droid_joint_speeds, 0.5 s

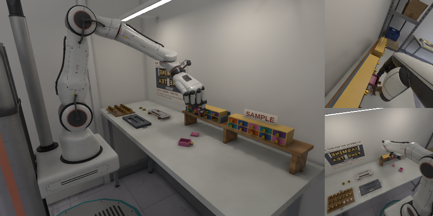R joints 3 6 111 -63 69 97, 591 -159 140, 23 0 -97, -5 -100 -1, 20, tips 22 38 176, 22 94 178, 9 64 89, -14 61 79, -31 59 72. Torso joints 339. Base. Camera -42 -792 405, 53 80 -28, 82 -57 -4

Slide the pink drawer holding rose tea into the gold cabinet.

[0.00, 0.01, -0.02, 0.00, 0.00, 0.00, 0.97, 0.001, -0.005, 0.003, -0.002, 0.006, 0.002, 0.000, 0.000, 0.000, 0.000, 0.000, 0.000, 0.000, 0.000, 0.000, 0.000, 0.000, 0.000, 0.000]
